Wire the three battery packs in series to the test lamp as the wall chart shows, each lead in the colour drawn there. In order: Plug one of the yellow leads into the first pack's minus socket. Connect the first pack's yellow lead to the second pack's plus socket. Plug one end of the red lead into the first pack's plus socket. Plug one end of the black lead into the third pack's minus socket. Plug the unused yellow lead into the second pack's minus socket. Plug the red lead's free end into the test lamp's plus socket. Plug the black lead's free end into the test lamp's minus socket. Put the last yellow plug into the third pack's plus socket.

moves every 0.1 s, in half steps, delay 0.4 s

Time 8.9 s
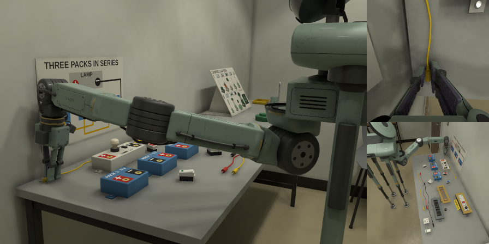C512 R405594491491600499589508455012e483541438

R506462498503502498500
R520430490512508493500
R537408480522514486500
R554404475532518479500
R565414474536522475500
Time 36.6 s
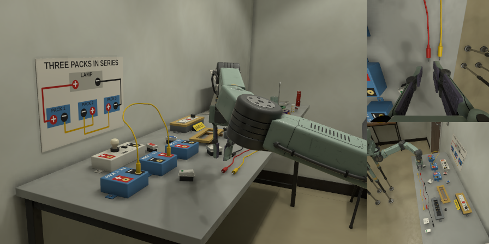C512 R533581508497600493589500455025e537538423

R510544520
R503532508
R501520502
R500508500
hold
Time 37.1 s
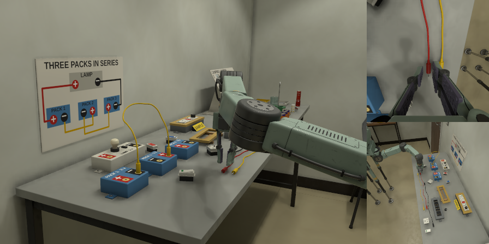C512 R537589516497600493590500456022e540542431

R500500500500500500478
R500502500
hold
hold
hold
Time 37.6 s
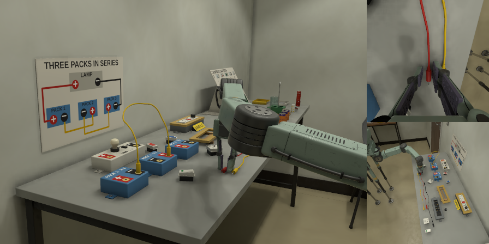C512 R537594517497600493590500456022e539544431

hold
hold
hold
hold
hold
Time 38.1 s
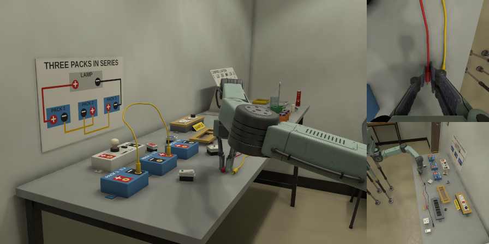C512 R537594517497600493590500456012e539544431

R499482498502498499500
R499460496503494498500
R497428480512482496500
R495408466521470492500
R489408456528462491500
R487428452528458491500
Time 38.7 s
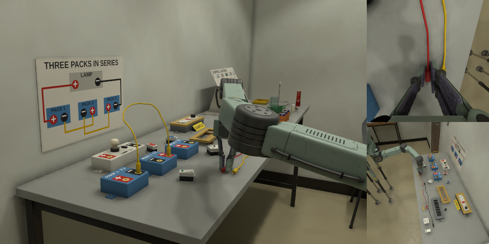C512 R537593517497600494590500456011e539544431

R483442450532456493500
R478450451532456496500
R473456450532456499500e491510394
R468462451533456500500e496514398
R464470452534456505500
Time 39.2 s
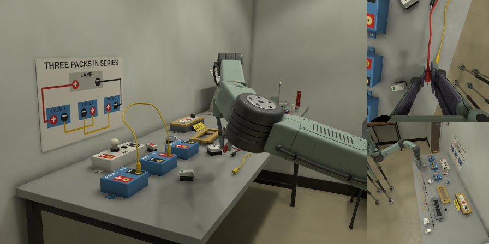C512 R535573508502599513598500483011e535537413

R461474454530456507500
R458478454530458510500
R454482455530456513500
R449488456529456516500
R446490458529456518500
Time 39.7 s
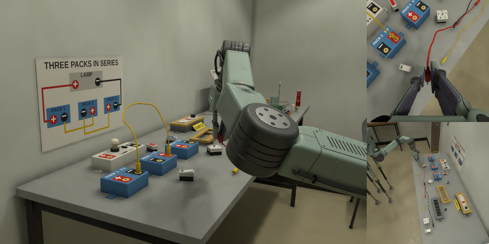C512 R528561495490590542597500524011e533538385

R444494459527456522500
R444496462524458522500
R441500464524458525500
R439502466520458527500
R439506468519456528500
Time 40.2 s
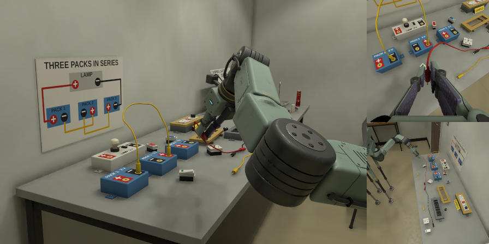C512 R515557483459573555580499560011e538540363

R438508471516454528500
R435512474513454530500
R434512479510454530500
R431516482507452530500
R430524487503452528500e475492586
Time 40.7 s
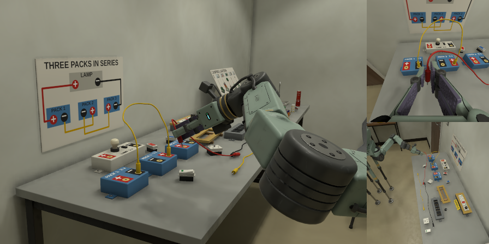C512 R499557474425549545551499586011e541542357

R431532494501450524500e479474603
R433536498500450523500e485470616
R444548502499458518500e489482613
R455556504498466514500e494492599
R475546504498480507500e499498566
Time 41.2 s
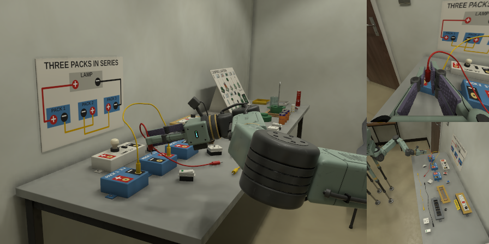C512 R481561468403522511511499599011e535543371

R491532502e501498534
R499516498e501498512
R500504500502498499500
hold
hold
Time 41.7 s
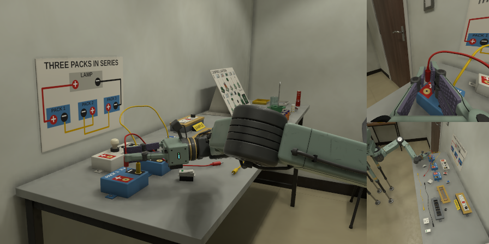C512 R468573469403507478478498598011e533539397

hold
hold
hold
R499502498
Re502492503
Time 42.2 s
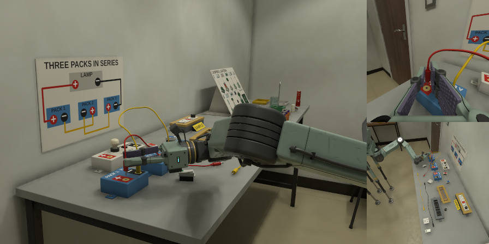C512 R467575469403508477477498597011e533539398

R500504497
R502508499e502492506
R500512500e502492509
R500512500e502494509
R500512500e501498504
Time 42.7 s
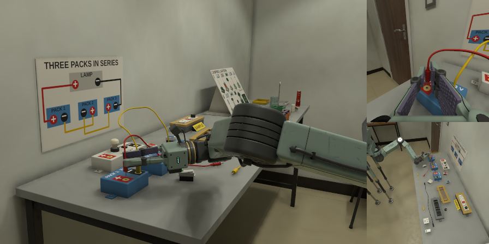C512 R467576468403508477476498597011e533538399

R500512500
R500510500
R500512500
R500514500500500500500
R500516500
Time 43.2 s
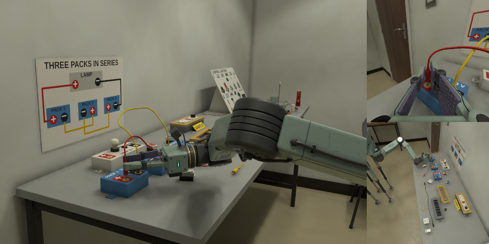C512 R467578468403507477477498597011e533537400

R500518500e500500507
R498520501e502498509
R498522501e502498509
R498522501e501500504
R500524500e500502503
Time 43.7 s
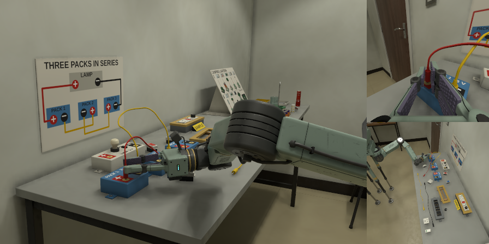C512 R468580468403506477476497597011e533538401

R500530500e499504506
R500534500
R500536500
R500538500
R498504501499500498500
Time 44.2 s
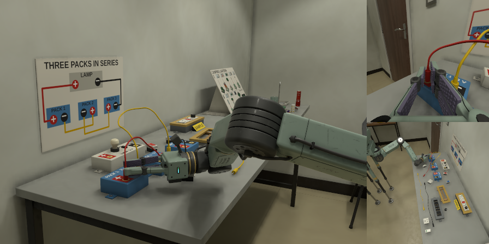C512 R468582468403505477476497597011e533537403

hold
hold
hold
hold
hold
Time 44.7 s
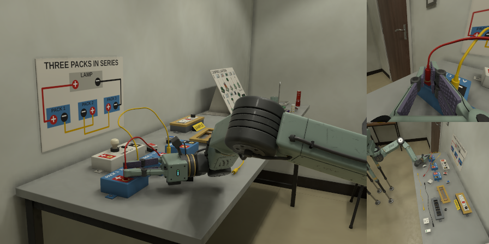C512 R467583468403503476476497597011e534537404

R498506501
hold
R498508501
hold
hold
R498502501
R498498501502500499514
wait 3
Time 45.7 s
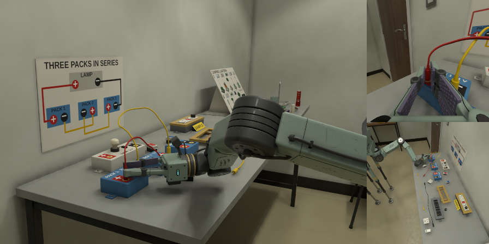C512 R467583468403503476476497597011e534537404

hold
hold
R503498500
R515496504
R529486506499502498500
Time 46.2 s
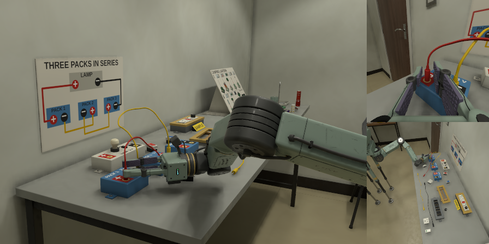C512 R467582468403504476476497597025e534537404

R538448501501510492500
R540412493502518483500
R543410488502528473500e528432394
R546438491499538466500e523472373
R546458498496542465500e517506375
R548466511495542466500e509532398
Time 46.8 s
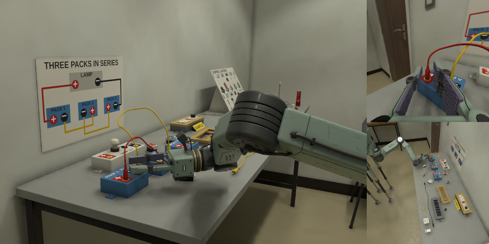C512 R472578469402506479479498598025e535532401

R550474530492544469500e500548430
R551482544490546470500e497540460
R554486559488546471500
R556488571485546474500
R559492586484548475500
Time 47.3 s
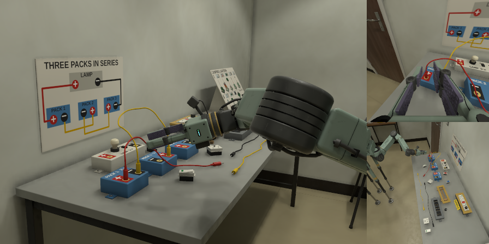C512 R485561468407535511512501599025e540526372

R560496590480546477500
R561498594479546478500
R563500595478546481500
R563502590477546482500
R562504586475546486500
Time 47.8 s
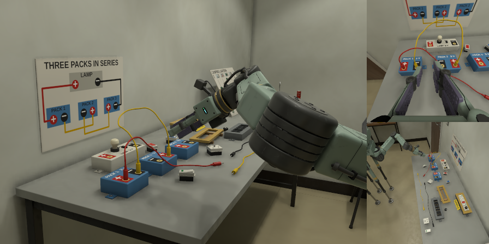C512 R500557485430560540552504585025e539530370

R561506582474546489500
R560508577473544490500
R560512573472544493500
R556516568472544496500
R554520565470544497500
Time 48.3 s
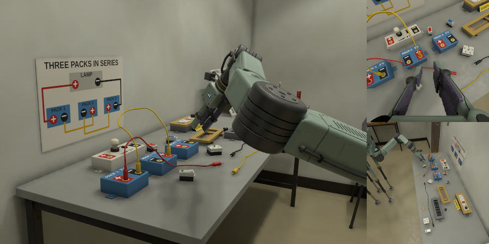C512 R517558509461579547583508555025e536529392

R548524561470544500500
R545530556471542504500
R540536553472542506500
R536542551473542508500
R533548550473540510500
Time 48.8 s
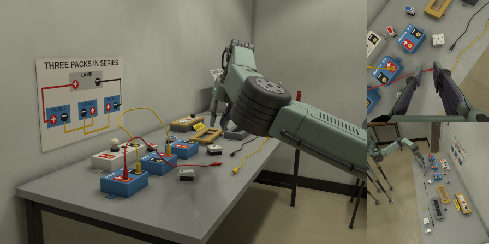C512 R532561528484592535598512514025e539529420

R528554547477536512500
R523550540483528510500
R516542528490518507500
R510530517495508504500
R500514507
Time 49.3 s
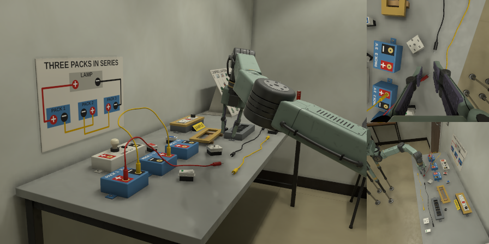C512 R543572543489598514595515471025e551532446

hold
R500500500
hold
R501500502
R503504508
